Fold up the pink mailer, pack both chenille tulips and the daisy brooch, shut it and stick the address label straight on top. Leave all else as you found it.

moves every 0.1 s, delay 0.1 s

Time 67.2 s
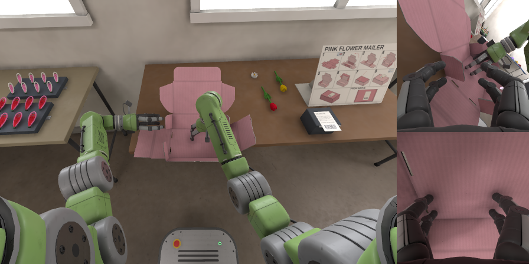C555 R509670364499599514400499499111t518437646i518564646m482562647r482438647e535622284 L455650371593526527537443427067t518541646i518459647m482459647r482541647e429607288 E500555

L499485497522511489500t500507500i500493500m500493500r500507500
Rt500506502 L501485497521511489500t500502500i500498500m500497500r500502500
L509486497520511490500t500507500i500492500m500492500r500508500
L519488499517510491500t500510500i500489500m500489500r500511500
L533495502510506494500t500511500i500489500m500489500r500511500
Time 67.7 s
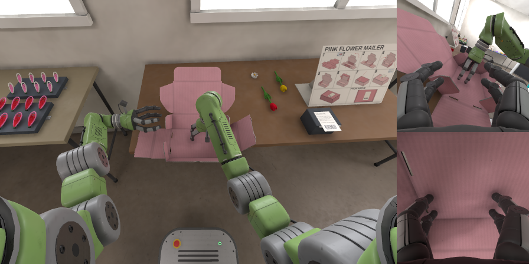C555 R509670364499599514400500499111t519437647i518563647m482562647r482438647e535622284 L457642369599501512512471405082t518549646i518452647m482451647r482549647e425607298 E500555

Ri500497501 L540502505503502498500t500507500
L530511506498500500500
Rt499506501 L513515506
L502512499501500500500
L500506489503500501500
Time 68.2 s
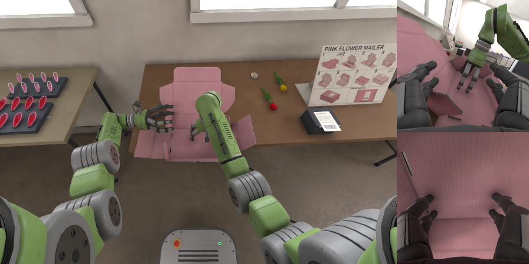C555 R509670364500599514400500499110t519437647i518563647m482562647r482438647e535622284 L469645371600496509507474404100t518558646i518443647m482442647r482557647e430609302 E500555

Ri500496501 L500501481504501501500
L500500477503501500500
Rt500506501 L500500477501501500500m500501500
L501501477
Ri500496501 L500502478498502499500
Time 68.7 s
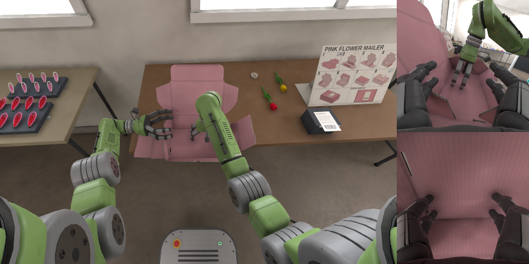C555 R509670364500599514400500500111t518437647i518563647m482562647r482438647e535622284 L469645362600497508507481402100t518558646i518443647m482441646r482558647e431612294 E500555

L500503479496502499500m500501500
L500504481495502499500
Rt500506501 L500504484t500503500i500497500m500499500r500503500
L500503489t500504500i500495500m500497501r500505500
L500503494500501500500t500502500i500497500r500503500
